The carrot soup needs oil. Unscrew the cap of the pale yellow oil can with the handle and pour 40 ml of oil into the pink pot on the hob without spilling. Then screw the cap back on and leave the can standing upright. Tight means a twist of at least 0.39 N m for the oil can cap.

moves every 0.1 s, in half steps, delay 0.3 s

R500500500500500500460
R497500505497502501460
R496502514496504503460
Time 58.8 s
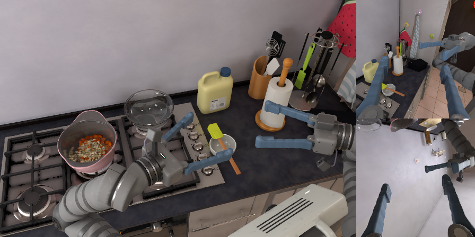C548 R553654387406511532467492406124e646714405 L521655378577509563563505423124e427717355

R491504533490508506500
R484508557484514510500
R478512580475520515460
R472516602470526517460
R470520614466530519460e475536501
R469524621464534520460e471538502
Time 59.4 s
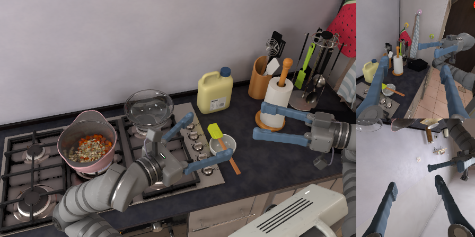C548 R552655391407510535464488408084e645716405 L521655378577509564563505423124e427717355

R471528621463534522500e466538502
R473532622463534522463e481528498
R477538624463534522500e495520496
R478542625464534520500e513504495
R482546627466534521500e520494494
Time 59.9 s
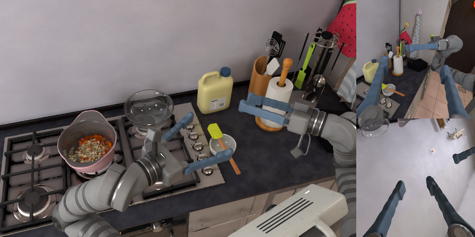C548 R546659412414508550451463421044e641723405 L521655378577509564563505423124e427717355

R483550625466534521500e521486497
R485554626465534523500e519482498
R487558625463534522500e529462500
R489562625463534522500e538440498
R494566625463534522500e540422499
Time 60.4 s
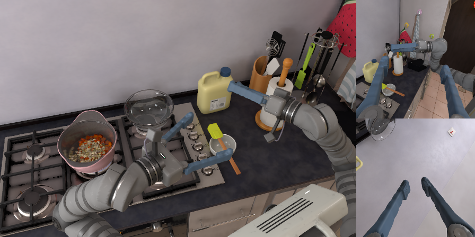C548 R542666436425511565443439445029e642724404 L521655378577509564563505423124e427717355

R497572627463534522500e531420499
R499576628463532522500e514428502
R500580626464532520500e495444506
R502584627464532520500e477462511
R503588625464532520500e460484514
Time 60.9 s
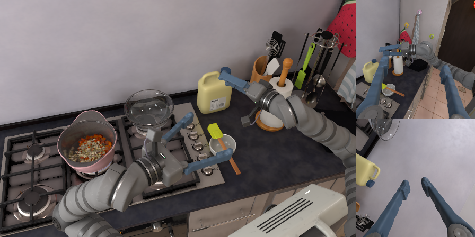C548 R539678460439518577444421475029e647714404 L521655378577509564563505423124e427717355

R504592626463534522500e448502517
R505594624463532522500e439512517
R506598622464532520500e439506517
R508602619466532521500e439494516
R509602617466532519500e436486514
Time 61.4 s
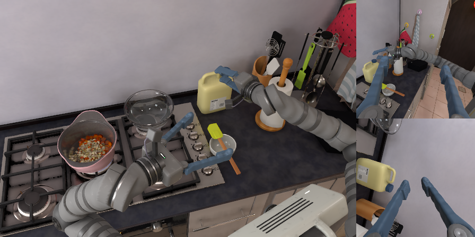C548 R539693482451529582453412503029e643707406 L521655378577509564563505423124e427717355

R510598609468530520500e434482513
R512588601472526518500e429488510
R510572582475522515500
R508552559481516511500
R504532537
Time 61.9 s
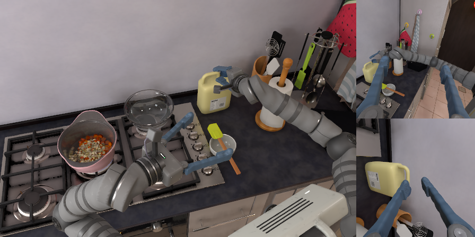C548 R540714507465544583471411535029e631707409 L521655378577509564563505423124e427717355

R502518519494506504500
hold
hold
hold
R499500502
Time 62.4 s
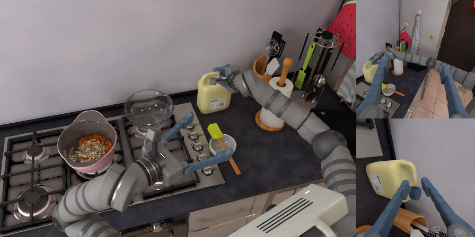C548 R542724519470551580482414548029e621707410 L521655378577509564563505423124e427717355

R494506508
R489512519
R479524534
R473534547
R473538553
R475536552
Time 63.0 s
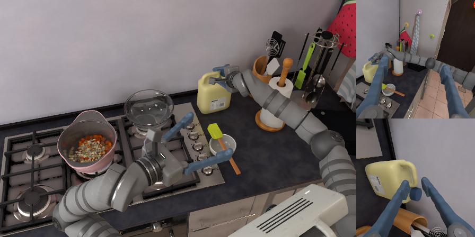C548 R542725520470552580482414549029e619707411 L521655378577509564563505423124e427717355

R482528542
R487522532
hold
hold
hold
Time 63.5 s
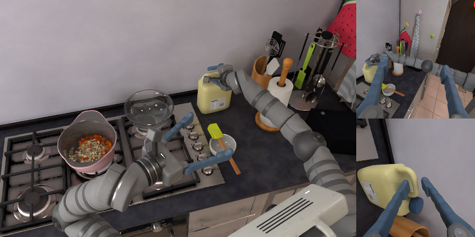C548 R537732529470552580482415549029e605708410 L521655378577509564563505423124e427717355

R499500502502500501471
hold
hold
hold
hold
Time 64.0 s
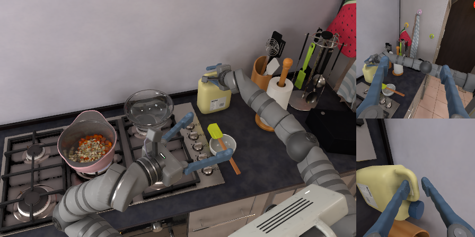C548 R536733532470552580482414549029e600708409 L521655378577509564563505423124e427717355

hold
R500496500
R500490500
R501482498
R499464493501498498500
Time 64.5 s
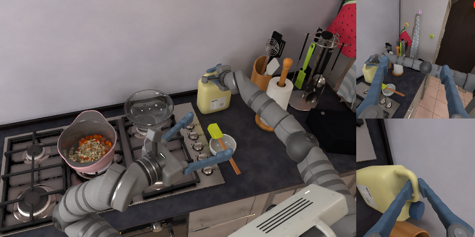C548 R536734532470551580483414548007e600708409 L521655378577509563563505423124e427717355

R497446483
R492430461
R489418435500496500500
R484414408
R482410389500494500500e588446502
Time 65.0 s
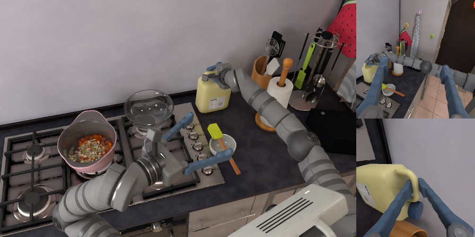C548 R535730531470551580482414548010e601707410 L521655378577509563563505423124e427717355

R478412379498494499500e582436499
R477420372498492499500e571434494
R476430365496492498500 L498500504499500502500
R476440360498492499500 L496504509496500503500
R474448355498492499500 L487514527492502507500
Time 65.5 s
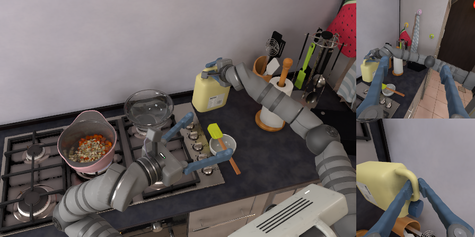C548 R532713515468550580481414547009e616699411 L521655378577509563563505423124e427717355

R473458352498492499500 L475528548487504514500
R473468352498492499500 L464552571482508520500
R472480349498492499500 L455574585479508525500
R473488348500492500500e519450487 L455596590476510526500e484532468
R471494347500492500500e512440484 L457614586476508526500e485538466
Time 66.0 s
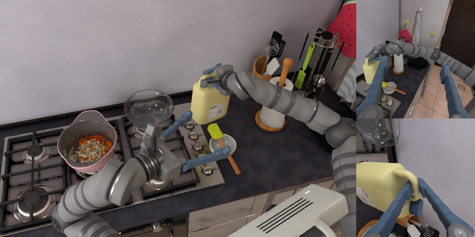C548 R527702489464551578479414546007e626690409 L520656381577513562562505422124e426717354

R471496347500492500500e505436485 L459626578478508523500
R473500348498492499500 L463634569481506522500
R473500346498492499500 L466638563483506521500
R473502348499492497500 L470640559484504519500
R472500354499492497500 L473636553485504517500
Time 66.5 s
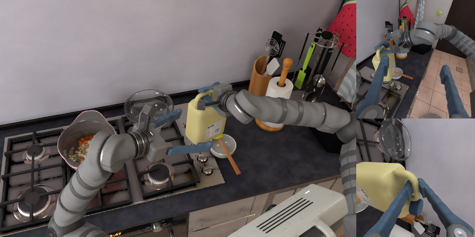C548 R522699460460551576477414545007e630681407 L512674397577535554557503418124e423724348

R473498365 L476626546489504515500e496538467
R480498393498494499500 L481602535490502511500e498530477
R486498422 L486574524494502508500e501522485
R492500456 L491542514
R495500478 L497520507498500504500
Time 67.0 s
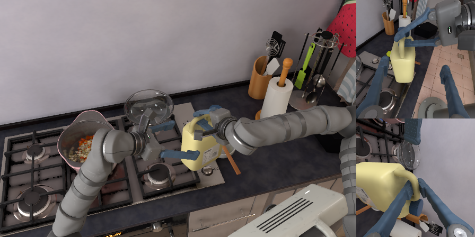C548 R517699431456551574474414544007e625673405 L506700409574549546553500415124e421732340

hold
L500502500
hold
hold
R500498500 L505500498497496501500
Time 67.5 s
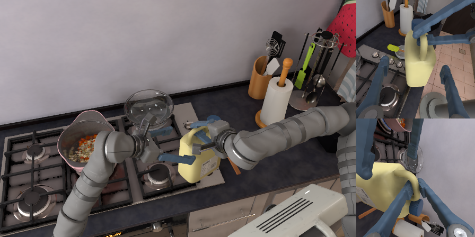C548 R515699421455552573473414544007e622670404 L504709412573553544552500415124e421735338

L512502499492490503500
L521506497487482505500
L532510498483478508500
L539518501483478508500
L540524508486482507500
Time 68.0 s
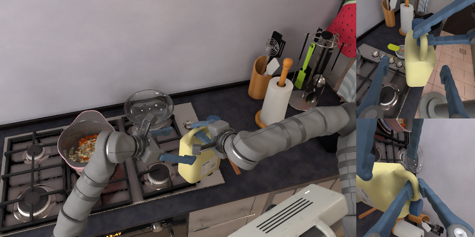C548 R515699421455552573473414544007e622670404 L505710412571554545554499416124e421735338

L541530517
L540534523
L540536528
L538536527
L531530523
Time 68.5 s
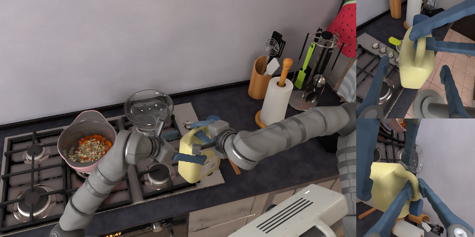C548 R515699421455552573473414544007e622669404 L512713412563561548564494423124e423731344

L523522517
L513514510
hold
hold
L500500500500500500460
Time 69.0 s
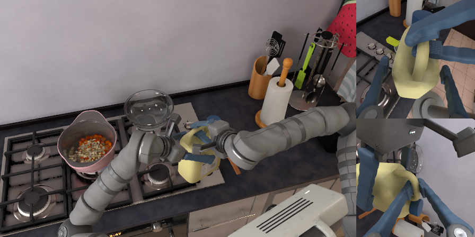C548 R515699421455552573473414544007e622669404 L518719417563562548564493424124e427734348

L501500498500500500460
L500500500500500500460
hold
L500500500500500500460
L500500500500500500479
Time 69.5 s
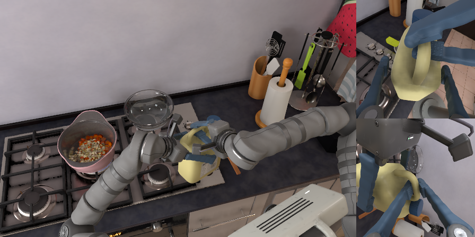C548 R515699421455552573473414544007e622670404 L519720418563562548565493424124e428735349

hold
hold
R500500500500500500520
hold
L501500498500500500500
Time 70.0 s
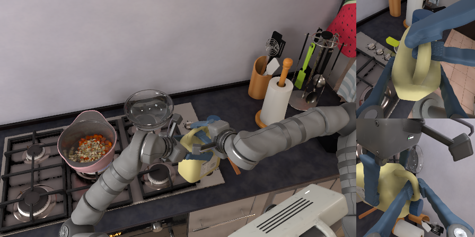C548 R515699421455552573473414544006e622670404 L519720418563562548565493424091e428735349

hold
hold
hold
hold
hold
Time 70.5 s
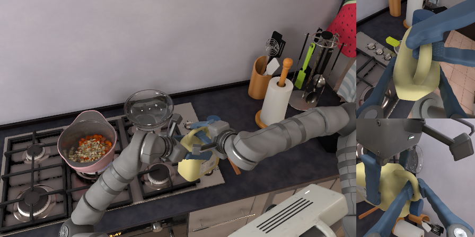C548 R515699421455551573473414544005e622670404 L519720418563562548565493424084e428735349

L500498500
hold
R501500498
R506496492
R514488484
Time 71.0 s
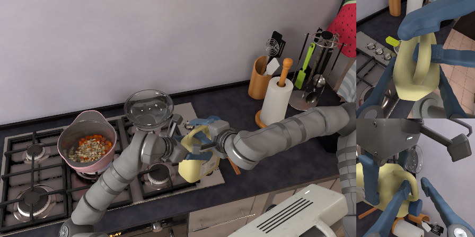C548 R515699421455552573473414544026e622670404 L519720418562562548565493424084e428735349

R525478474498502499500
R534472470496504498500
R535474477486510498500e515466483
R531480490478516496500
R524488505467524495500 L499498502
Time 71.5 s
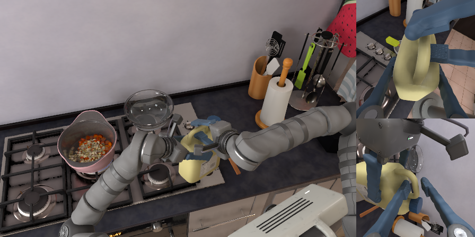C548 R516698419455552573473414544026e623668403 L519720418563562548565493424084e428735349

R521492512462528495536 L499498502503502499500
R519496516459530494500 L500500504505506498500
R518496518459530494500 L501500507506508496500
R516496517459530494500 L500500509509510495500
R516496517459530494500 L500498509511512496500
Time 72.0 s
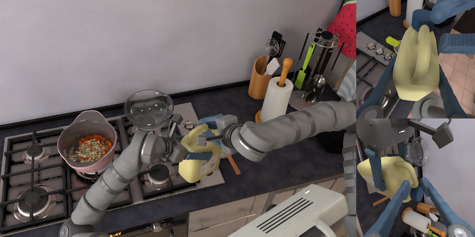C548 R522694417462561570476421556026e623663401 L519720418562562548565493424084e428735349

R516496517459530494500 L500498509511514496500
R516494517459530494500 L500500509511514496500
R516494517459530494500 L502500510509512495500e509522495
R516494517459530494500 L501500507509512495500
R516494517458530496500 L502500505508508497500
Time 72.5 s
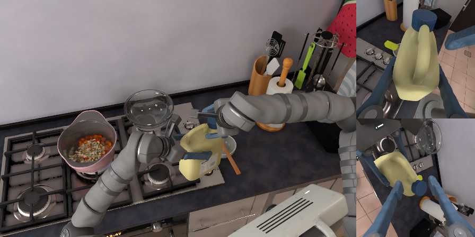C548 R525693421480582554489443581062e619660400 L519721419567558547559496419084e428738347

R516494517458530496500 L500500504505506498500
R515494516459530494500
R515494516461530495500
R515494516461530495500
R515494516462528495500
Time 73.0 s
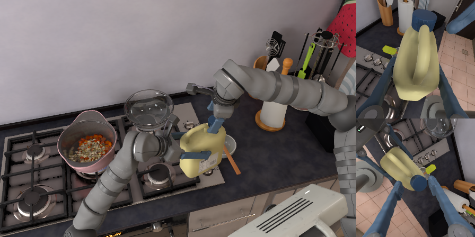C548 R529692424492595532505469595062e613658399 L520721421572554545553500415084e429741346

R512494512469524496500
R507494508475518497500
R505496504
hold
hold
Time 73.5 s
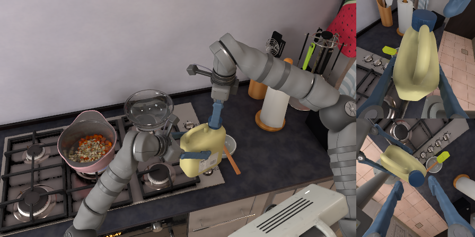C548 R531691427499600507523494597062e606656397 L520721421572553544553500415084e429741346

hold
hold
R501508503 L500498500500500500507
R501518503
R503532504
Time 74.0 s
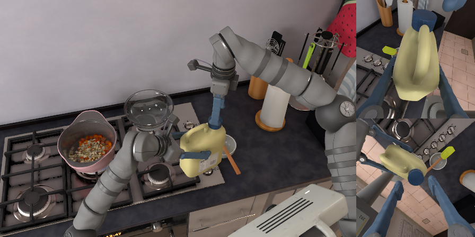C548 R532691428500600500527500596062e604655396 L520721421572553544553500415084e429741346

R504542502
R502546501
R502544501
R500538500
R500528500
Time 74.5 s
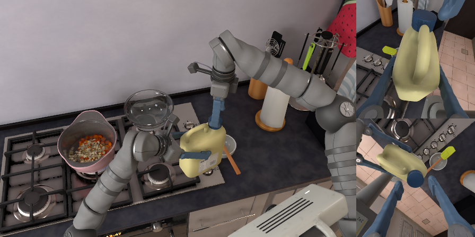C548 R532694428500600500527500596062e605658398 L520721421572554544553500415086e429741347

hold
hold
hold
hold
R500500500501500498475
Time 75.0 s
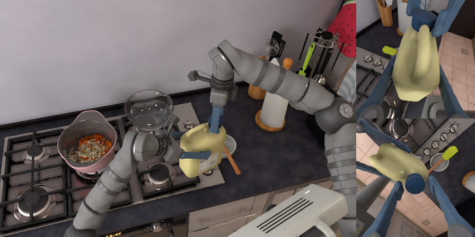C548 R532701428500600500527500596062e607662401 L520721421572554544553500415086e429741347

hold
hold
hold
hold
hold
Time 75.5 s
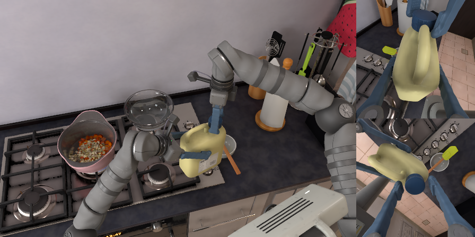C548 R532702428500600500527500596062e607662401 L520721421572554544553500415086e429741347

R500500500500492500500
R501500503500454500500
R501498503500408500500
R500498504500372500500
R500498504498352499500
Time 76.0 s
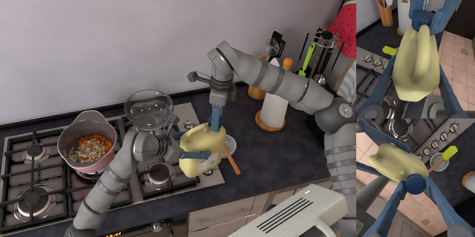C548 R532702428501600500527499596043e607662400 L520721421572554544553500415086e429741347

R498500504498346499500
R498500504499344497500
R496500503499344497500
R496500503499352497500e490488493
R497500501500390496500
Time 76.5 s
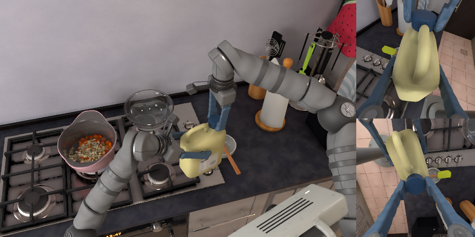C548 R532702429499600501453499589043e607659399 L520721421572553544553499415086e430741347

R500500500500434496517
R501500498500472496500
hold
hold
hold
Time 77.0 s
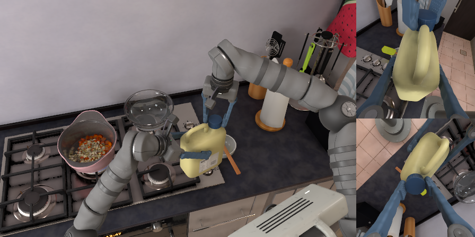C548 R531701430498600501403498522043e607657398 L520721421573553544553498415086e430742346

R502502501
hold
hold
R500500500499508497500
R503500499500546500500
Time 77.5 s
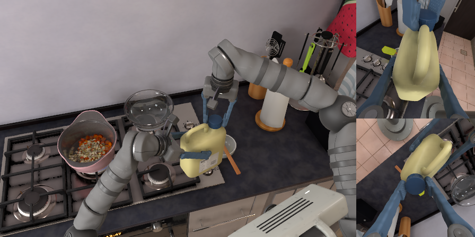C548 R531701430498600501402498519043e607657398 L520721421572553544552499415086e430741347

R504500497500590500500
R504500495500628500500
R504500495500646500500
R504500497500654500500
R502500496500656500500
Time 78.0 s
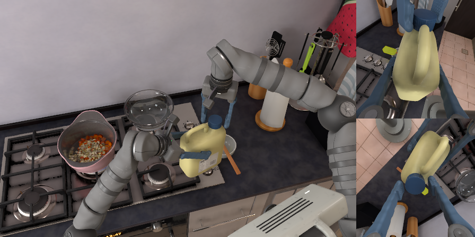C548 R532701430500600500407499536060e606657398 L520721421572554544553500415086e429741347

R503500495500656500500e498522513
R501500494500648500500
R500500496500610500500
hold
hold
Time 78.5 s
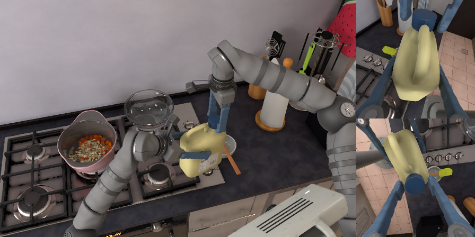C548 R532701429500600501479499598060e607660399 L520721421572554544553500415086e429741347

R500500500500508500478
hold
hold
hold
hold
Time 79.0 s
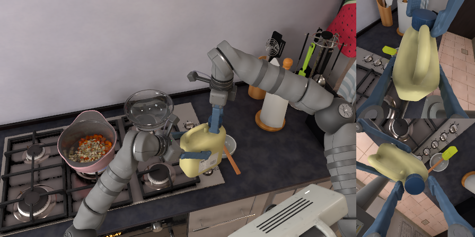C548 R532701429500600501527499596060e607662401 L520721421572554544553500415086e429741347

hold
R500498500500494500494
R501498503500454500500
R501498503500410500500
R500498504500372500500
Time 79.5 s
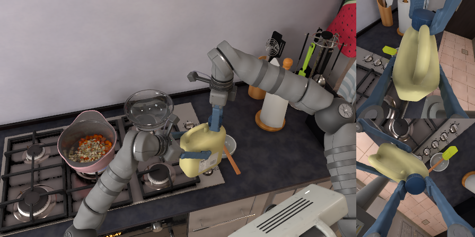C548 R532702428500600500527500596043e607662401 L520721421572554544553500415086e429741347

R500498504500354500500
R497498505500348500500
R498498504501344498500
R496498503501344498500
R496500503499352497500
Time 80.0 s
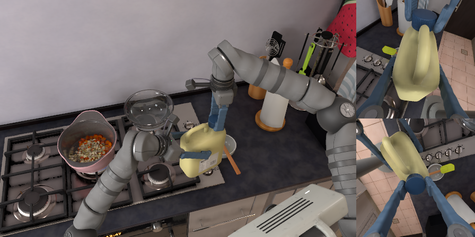C548 R532701429500600501472499596043e607660399 L520721421572553544553499415086e429741347

R497500501499390497500
hold
hold
R503500499500490496500
hold
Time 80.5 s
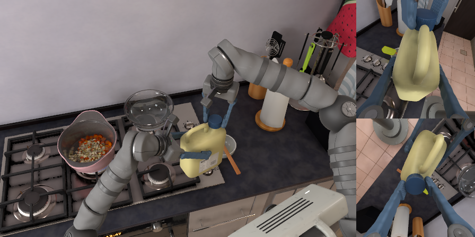C548 R532701430498600501405498530043e607657398 L520721421573553544553499415086e430741346

hold
hold
R502500501500500496517
hold
hold
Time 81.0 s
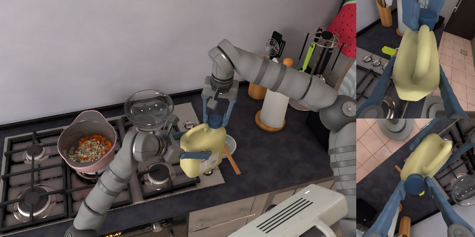C548 R531701430498600501402498518043e607656398 L520721421572553544552499415086e430741347

hold
R499500497
hold
R501500498500508500500
R503500499500546500500
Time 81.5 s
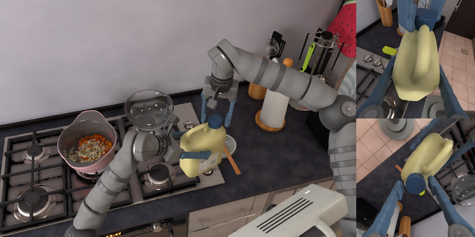C548 R532701430499600501402499518060e607656397 L520721421572554544553500415086e429741347

R503500499500592500500e503514508
R504500497500628500500
R504500497500646500500
R504500495500652500500
R503500495500656500500
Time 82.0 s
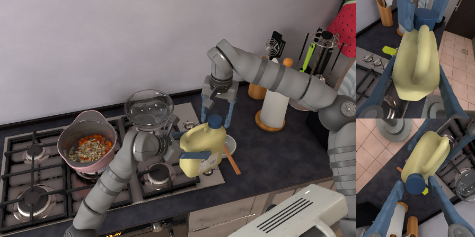C548 R532701430500600501407500535060e606656397 L520721421572554544553500415086e429741347

R503500495500656500500
R500502496500648500500
R500500496499610502500
hold
R501500498500528500500
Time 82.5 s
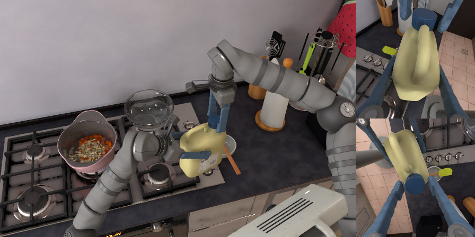C548 R532701429501600501479500598060e607659399 L520721421572554544553500415086e429741347

R500500500500510500477
hold
hold
hold
hold
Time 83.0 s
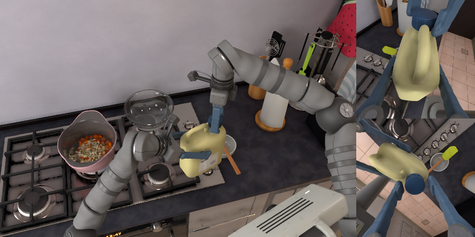C548 R533701428500600500527500596060e607661400 L520721421572554544553500415086e429741347

hold
R502500501500492500500
R501500503500454500500
R500500504500408500500
R500498504500372500500
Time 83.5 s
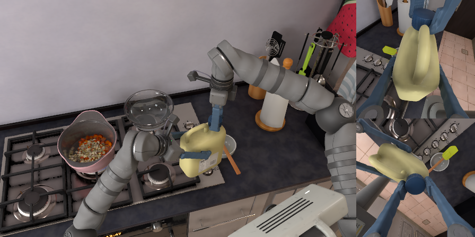C548 R532701428500600500527500596043e607661400 L520721421572554544553500415086e429741347

R500498504500354500500e499486493
R498498504501348498500
R498500504501344498500
R496500503501344498500
R496498503500352500500
